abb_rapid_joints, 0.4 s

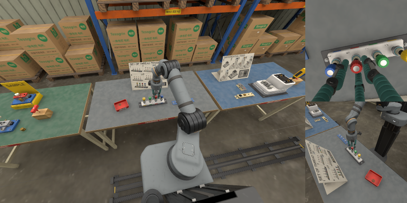R joints 26 -35 61 76 -14 51 -35, 650 1 102, 0 0 -100, -51 86 0, 35. Torso joints 873. Camera 13 154 879, 60 -11 -79, -18 -98 0
MoveAbsJ [25.9,-34.9,60.6,75.6,-13.7,51.0,-35.1], vmax, fine, tool0;
g_MoveTo 35.4;
Set_torso [873.2];

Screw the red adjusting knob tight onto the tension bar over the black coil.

MoveAbsJ [27.4,-36.7,60.9,75.0,-13.5,51.1,-84.6], vmax, fine, tool0;
